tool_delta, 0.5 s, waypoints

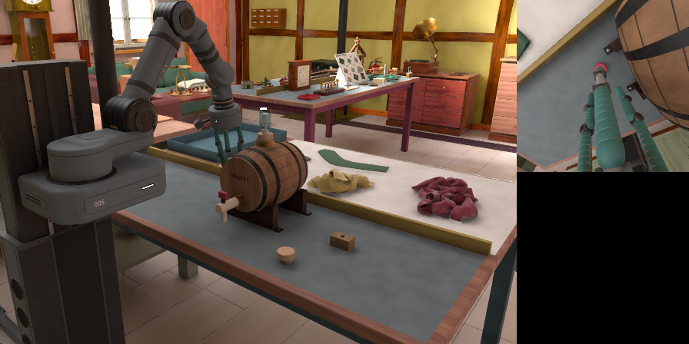R -88 459 1422, 10 99 13, 86 -2 -51, 56. Base. Camera 1382, 0 32 95, 100 0 0

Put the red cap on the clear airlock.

R501499592503484489500 B500500500
